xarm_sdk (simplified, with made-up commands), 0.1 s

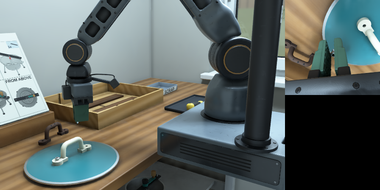R 412 241 96, 2 0 -100, -85 53 -2, 10. Base. Camera -207 797 368, 56 -79 -25, -81 -58 -1
arm.set_servo_cartesian([411.8, 240.8, 96.3, -179.0, 0.8, -121.7])
arm.set_gripper_position(91)
base.move(0.0, 0.0, 0.0)

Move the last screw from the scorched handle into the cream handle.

arm.set_servo_cartesian([371.9, 258.4, 84.3, -179.6, 0.8, -123.3])
arm.set_gripper_position(65)
